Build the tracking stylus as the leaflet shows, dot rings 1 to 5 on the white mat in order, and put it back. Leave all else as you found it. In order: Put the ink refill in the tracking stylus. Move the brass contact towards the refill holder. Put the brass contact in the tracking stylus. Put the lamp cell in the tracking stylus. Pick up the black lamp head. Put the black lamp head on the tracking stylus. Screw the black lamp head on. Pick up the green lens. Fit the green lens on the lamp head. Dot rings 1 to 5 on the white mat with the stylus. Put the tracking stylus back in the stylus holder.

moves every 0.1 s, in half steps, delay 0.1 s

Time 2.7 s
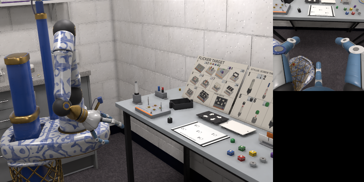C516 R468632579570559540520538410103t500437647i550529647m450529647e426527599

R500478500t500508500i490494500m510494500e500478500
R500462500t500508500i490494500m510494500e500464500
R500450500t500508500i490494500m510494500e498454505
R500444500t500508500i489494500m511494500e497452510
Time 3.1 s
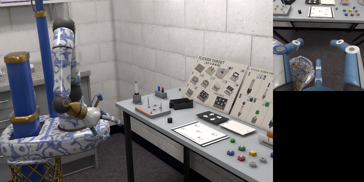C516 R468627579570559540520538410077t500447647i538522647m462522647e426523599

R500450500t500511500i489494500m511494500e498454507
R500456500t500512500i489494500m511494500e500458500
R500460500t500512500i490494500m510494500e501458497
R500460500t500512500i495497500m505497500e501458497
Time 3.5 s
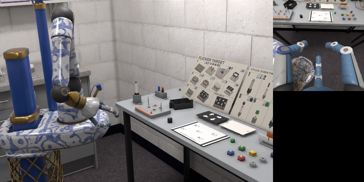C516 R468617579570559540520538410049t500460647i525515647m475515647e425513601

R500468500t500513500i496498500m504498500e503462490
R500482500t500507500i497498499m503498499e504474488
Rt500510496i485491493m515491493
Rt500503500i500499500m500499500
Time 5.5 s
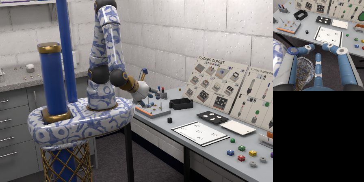C516 R518610611555559559546538420026t500479647i518510647m482510647e471505617

B538503541
B531502534
B524501526
B516501518
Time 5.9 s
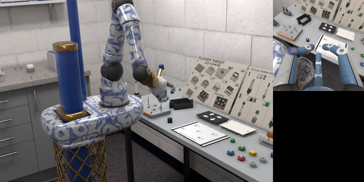C516 R535610628548559565555538426026t500479647i518510647m482510647e488505629

B508501509
hold
hold
hold
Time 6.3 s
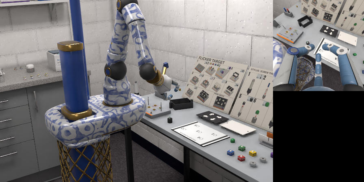C516 R539610633545559567558538428026t500479647i518510647m482510647e492505632

hold
hold
hold
hold
hold
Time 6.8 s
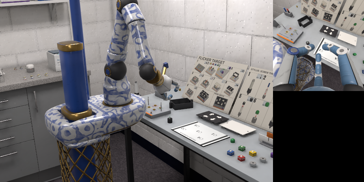C516 R539610633545559567558538428026t500479647i518510647m482510647e492505632

R497502503500498504500
R490508512496492512500
R482516522493486520500
R473522525487480528500
R469526525479476536500
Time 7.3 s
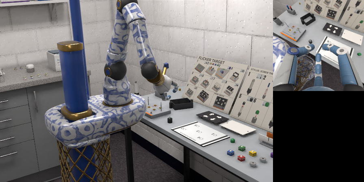C516 R537612635537564568558541430026t500479647i518510647m482510647e492505634

R470528522471472537500
R477530519464470535500
R494528519459470528500
R516526526456470519500e504494545
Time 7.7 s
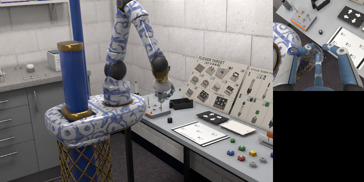C516 R530619640507581558561543433026t500479647i518510647m482510647e492504640

R535524542457470505500e506496549
R549520563460468496500e505496547
R557516583465468487500e500498545
R558512604471468479500e496498546
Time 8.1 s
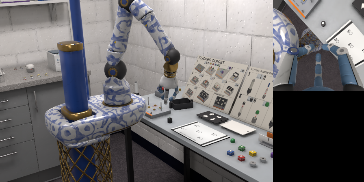C516 R536624647491595531572528437026t500479647i518510647m482510647e493503650

R554506625477468472500e490498547
R545498641485468467500e485496544
R529494658493468464500
R510488669502466465500
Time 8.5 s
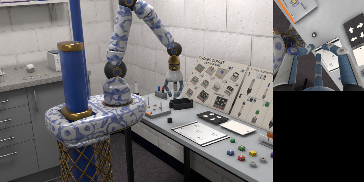C516 R548626672503599512588503453026t500479647i518510647m482510647e493503659

R490482677511466466500
R469478674517468470500
R449476667521470475500
R434474655522470479500
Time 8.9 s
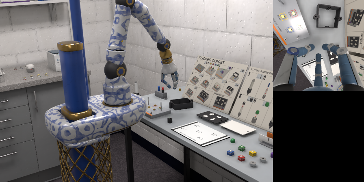C516 R548622708523596519595483474026t500479647i518510647m482510647e488502666

R422474640524472485500
R417474621524474489500
R421476598523478493500
R431480577520482497500
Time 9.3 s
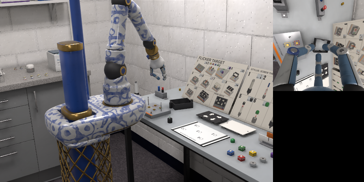C516 R534617739528588537596473490026t500479647i518510647m482510647e483502670

R444486555515488499500
R461492534508492499500
R480496516
hold
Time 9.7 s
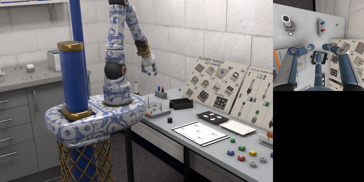C516 R523613752526583549596472497026t500479647i518510647m482510647e480502672

hold
R499500503500498500500
R496500523498486494500
R495504549493472488500
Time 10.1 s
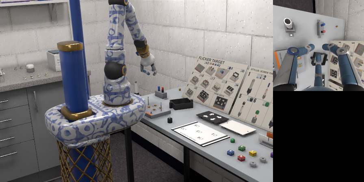C516 R522613753526583550596472498026t500479647i518510647m482510647e480502672

R491512574487452477500
R491522585485438471500
R491526574488446475500
R494526552494464483500
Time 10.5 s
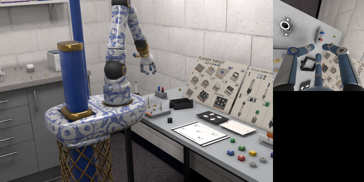C516 R520616766522584550587460529026t500479647i518510647m482510647e484505682

R495514527499482492500
R499504509
hold
hold
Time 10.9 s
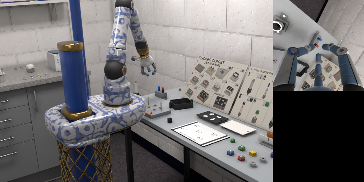C516 R520619773520584551577455544026t500479647i518510647m482510647e487508688

B501500500
B507504500
B516510501
B524515502
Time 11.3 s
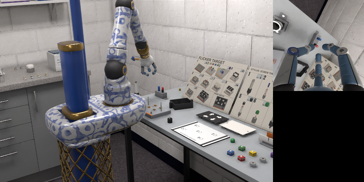C516 R520619775520583551577454544026t500479647i518510647m482510647e488508689

B526515502
B521512501
B511506500
hold
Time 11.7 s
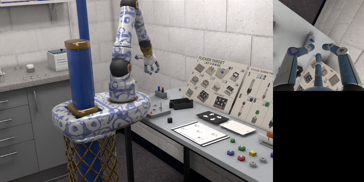C516 R525620785520584551577455545026t500479647i518510647m482510647e493508699

hold
hold
hold
R516494513491494499500
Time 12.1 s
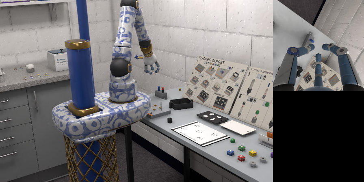C516 R525619785520584551577455545026t500479647i518510647m482510647e493508700

R531492525480488499500
R540510532468480501500
R535532530460474502500
R526550524457468505500
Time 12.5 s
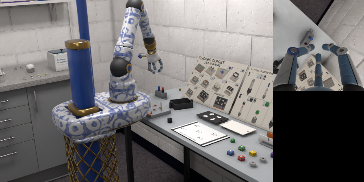C516 R531621789515591538572463559026t500479647i518510647m482510647e500512703

R517558517457468505500
R511562511459468509500
R505564509463470510500
R504558505473478508500
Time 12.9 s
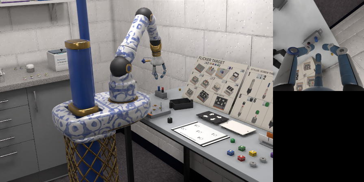C516 R534633792504599511556489582026t500479647i518510647m482510647e512526717

R501546502482486504500
R500526500492492501500
hold
R500502500500500500500
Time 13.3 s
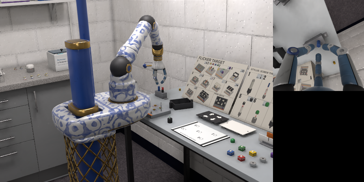C516 R535641792500600500548500588026t500479647i518510647m482510647e516537725

hold
hold
hold
R500514500
R500528500
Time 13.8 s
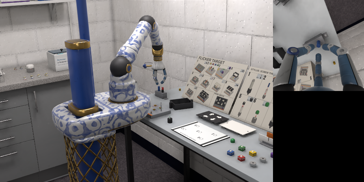C516 R535642792500600500549500587026t500479647i518510647m482510647e516537725

R500534500
R500532500t500503500i497499500m503499500
R498522501t500505500i495498500m505498500
R498512501t500505500i495497500m505497500
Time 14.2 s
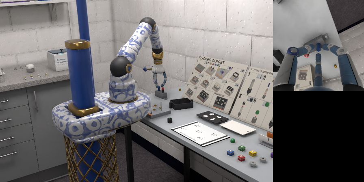C516 R535648792500600499549501587025t500480647i518510647m482510647e517540727

R499506498t500505500i495497500m505497500
R500504500t500505500i495497500m505497500
R500502500t500505500i495497500m505497500
Rt500501500i498499499m502499499
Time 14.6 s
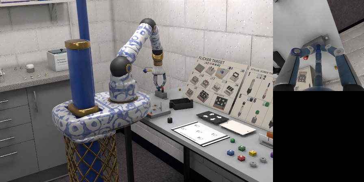C516 R535650792500600500549500587012t500486647i512507647m488507647e517541728

Rt500505497i493496495m508495495
Rt500510494i487492491m514492491
R500496500t500513493i483490489m517490489
R500478500i484491490
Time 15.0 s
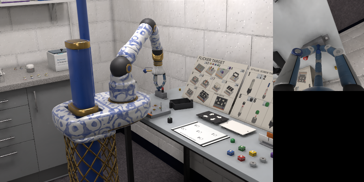C516 R535650792500600500549500587009t500487646i511506646m489506647e517541728

R500456500
R500438500m516491490
R499428498502502499500
R493418492511506496500
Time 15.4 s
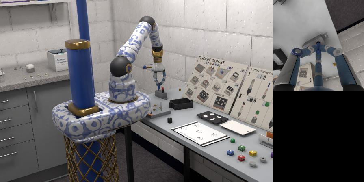C516 R534642792500600500549500587008t500488646i510506646m490506646e516537726

R483410483521508492500
R465410468530510489500
R449418455536514488500
R436432443530516495500
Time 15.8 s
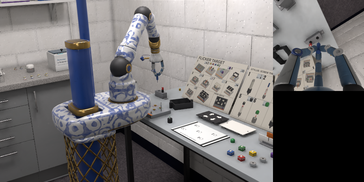C516 R531624790506599514553485584008t500488646i510506646m490506646e509521713

R429446437516516503500
R425462436493516509500
R421472438473514514500
R421484438463514516500
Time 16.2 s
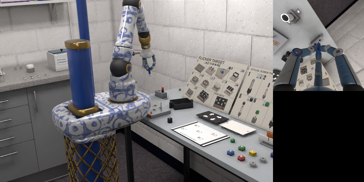C516 R516612778509596525562475574008t500488646i510506646m490506646e495507696

R427492442463512514500
R442500453472508511500
R460506468483504506500
R478508482
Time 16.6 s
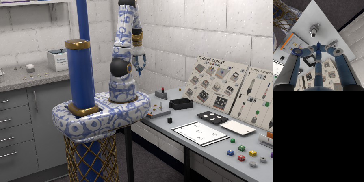C516 R501610766502600504569496572008t500488646i510506646m490506646e491505694

hold
hold
R500500500
hold
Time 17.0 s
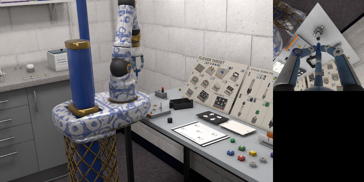C516 R498611763500600500570500572008t500488646i510506646m490506646e490505694

hold
hold
R494510500
R487520500i485491491m515490490
R490530502
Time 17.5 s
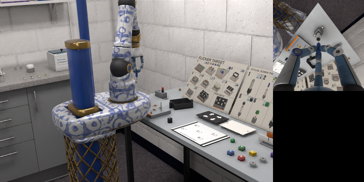C516 R497613763500600500570500572008t500488646i510506646m490506646e491506695

R496532500
R497530499
R499524498
R500520500
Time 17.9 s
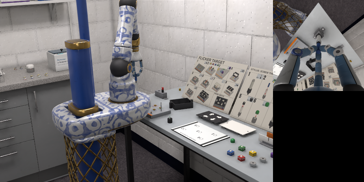C516 R496619763500600500570500572008t500488646i510506646m489506646e492507698

R500522500
R500528500
R500532500
R500522500
